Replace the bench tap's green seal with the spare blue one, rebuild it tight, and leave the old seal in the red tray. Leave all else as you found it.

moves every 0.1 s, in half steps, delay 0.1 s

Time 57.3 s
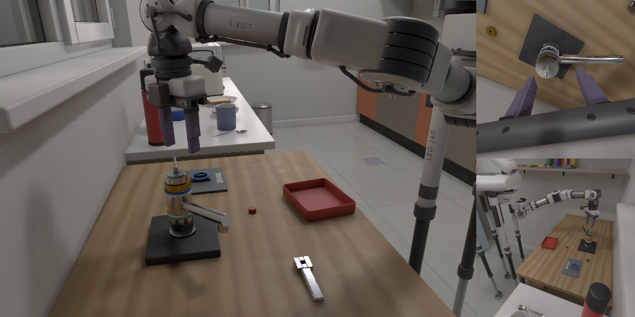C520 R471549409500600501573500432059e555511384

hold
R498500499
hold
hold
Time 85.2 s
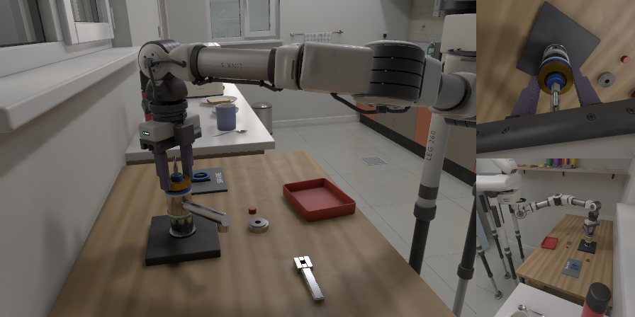C520 R467568410500600500563500578048e553518383

hold
R500500500500508500500
R500500500500546500500
R500500500500588500500
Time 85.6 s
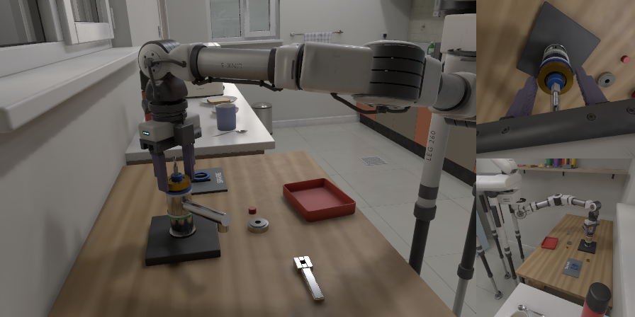C520 R467568410499600500564500577058e553518383

R500500500500612500500
R500500500500618500500
R500500500500618500500
R500500500500618500500
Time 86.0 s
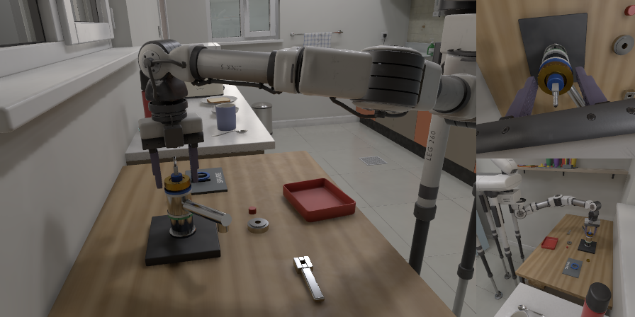C520 R467568410499600500599501517058e553520382

R500500500500618500500
R500500500500618500500
R500500500500618500500
R500498500500618500500
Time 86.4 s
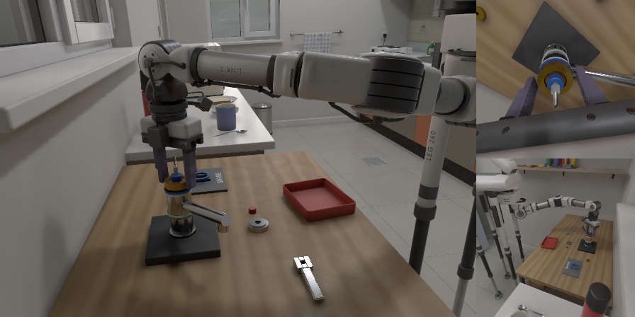C520 R467568410500600500579500438058e553522382

R500500500500618500500
R500500500500618500500
R500500500500618500500
R500500500500618500500
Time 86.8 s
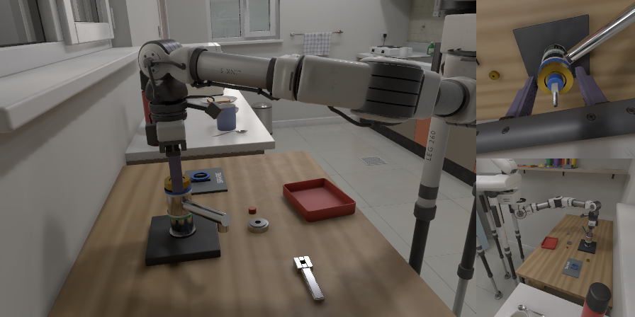C520 R467568410499600500508500400058e552523382

R500500500500618500500
R500500500500616500500
R500500500500616500500
R500500500500618500500
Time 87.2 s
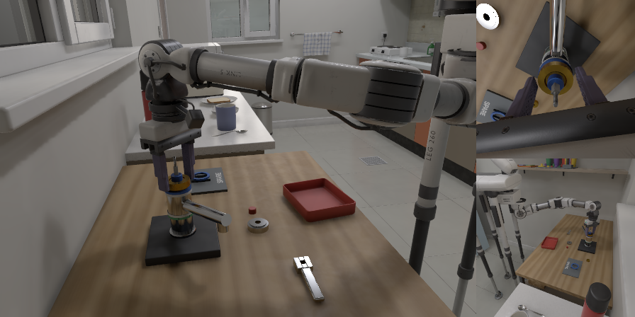C520 R467568410499600500432499427058e552524381

R500500500500618500500
R500500500500618500500
R500500500500618500500
R500500500498618499500
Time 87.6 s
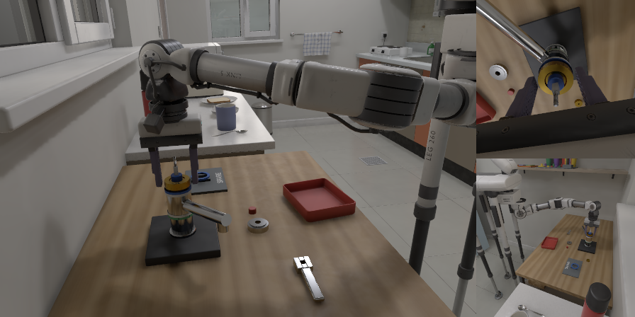C520 R467568410499600500400499501058e552526381

R500500500498618499500
R500500500500618500500e495510502
R500500500501618498500
R500502500500618500500
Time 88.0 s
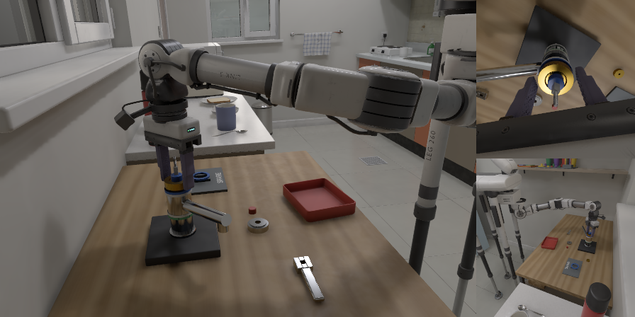C520 R467568410499600500434500575058e552527381

R500500500500618500500
R500500500500610500500
R500500500500570500500
R500500500500528500500
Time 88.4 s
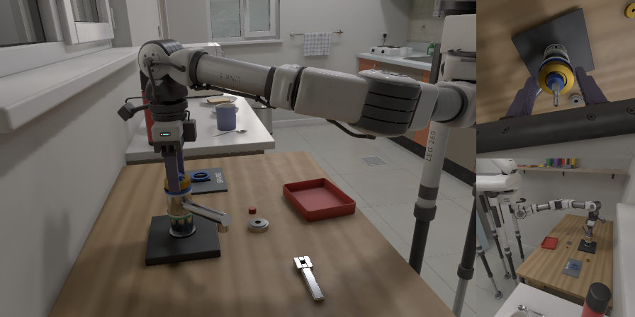C520 R467568410499600500509500600058e551528381

hold
hold
R500500500500500500478
hold
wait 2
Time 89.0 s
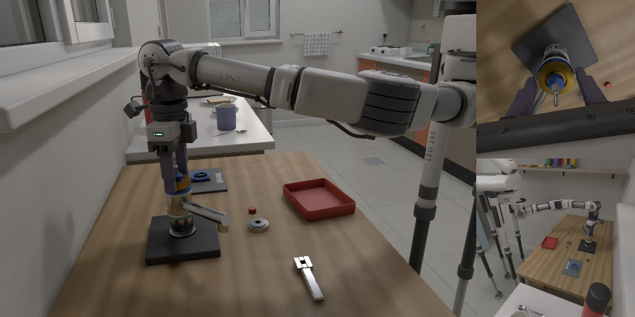C520 R467568410499600500522500598058e551528381

hold
hold
R500500500500492500500
R500500500500454500500
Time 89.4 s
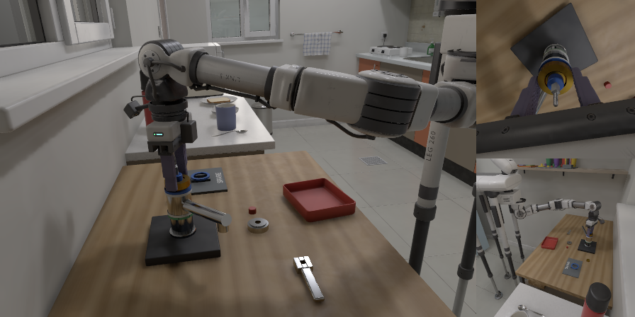C520 R467568410499600500522500598047e551528381

R500500500500412500500
R500500500500388500500
R500500500500382500500
R500500500500382500500
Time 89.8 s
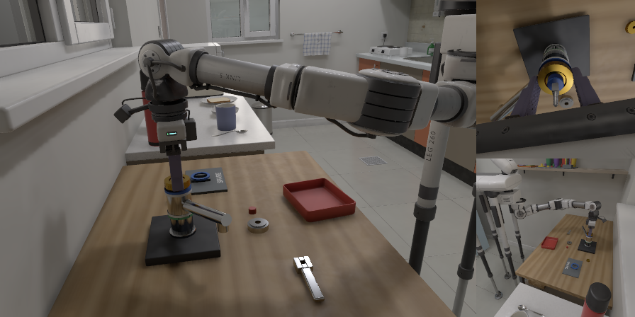C520 R467568410499600500461500592047e552527381

R500500500500382500500
R500500500500382500500
R500500500500382500500e497500501
R500500500500382500500
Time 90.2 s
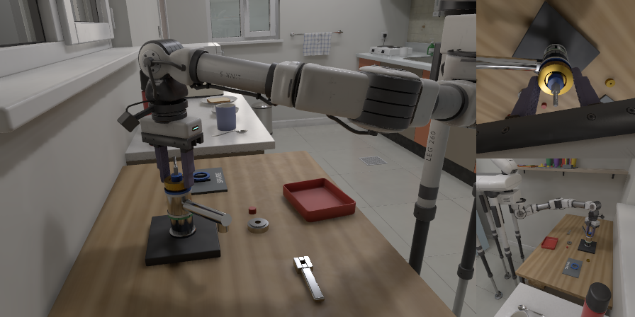C520 R467568410499600500410499543047e552526381

R500500500500382500500
R500500500500382500500
R500500500500382500500
R500500500500382500500
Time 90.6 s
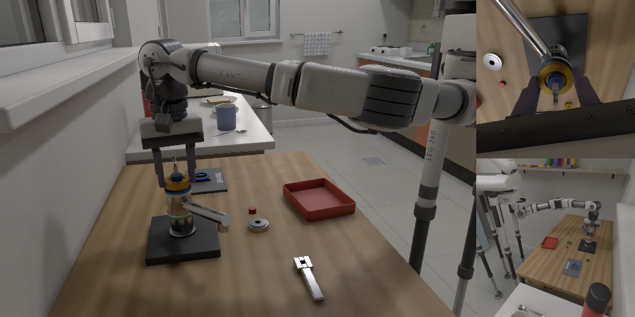C520 R467568410499600500412499453047e552525381

R500500500500382500500
R500500500500382500500
R500500500500382500500
R500500500500382500500
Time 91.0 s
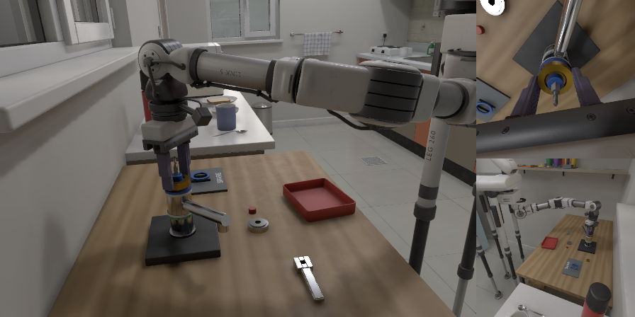C520 R467568410499600500475500403047e552524382

R500500500500382500500
R500500500500382500500
R500500500500382500500
R500500500500382500500
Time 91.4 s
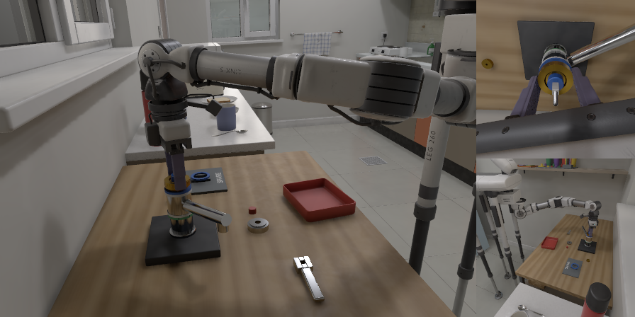C520 R467568410500600500546500411047e552522382

R500500500500382500500
R500500500500382500500e499494502
R500500500500382500500
R500500500500382500500
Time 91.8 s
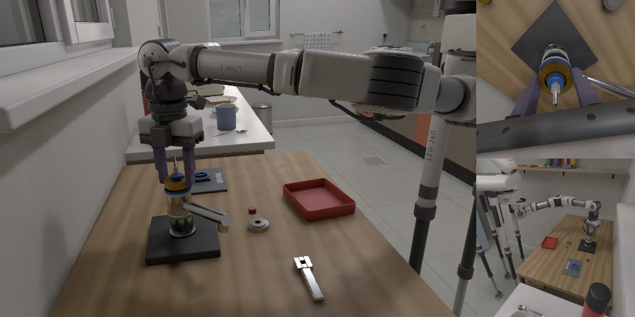C520 R467568410500600500599500484047e553520382

R500500500500382500500
R500500500500382500500
R500500500500390500500
R500500500500428500500
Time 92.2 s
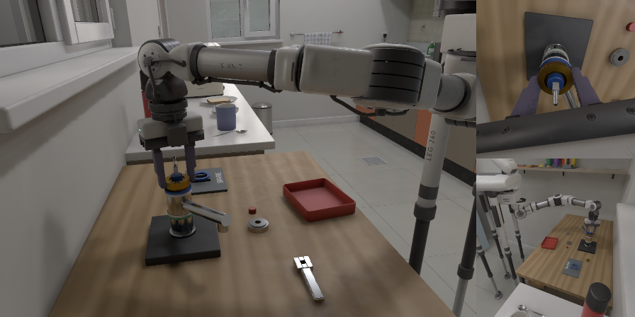C520 R467568410500600500578500562047e553518383

hold
hold
hold
R500500500500500500510
hold
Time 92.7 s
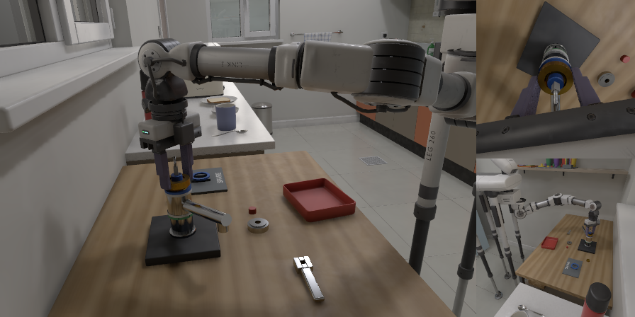C520 R467568410500600500563500577047e553517383

hold
hold
R500500500500524500500
R500500500500568500500
